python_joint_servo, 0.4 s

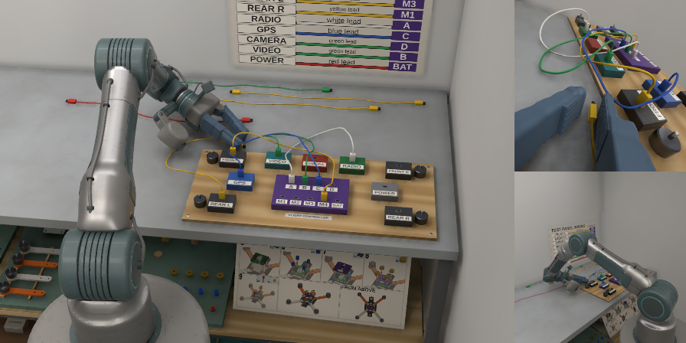R joints 17 59 76 -53 96 -41, 493 -343 800, -70 -62 -35, -68 73 7, 19. Torso joints 26. Base. Camera -950 -65 1964, 74 -17 -65, -24 -97 -3
arm.servo_j([0.290, 1.033, 1.321, -0.921, 1.673, -0.715])
arm.gripper.move(0.019)
torso.move(0.026)
base.move(0.000, 0.000, 0.000)

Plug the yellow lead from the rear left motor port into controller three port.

arm.servo_j([0.271, 0.966, 1.473, -1.020, 1.539, -0.651])
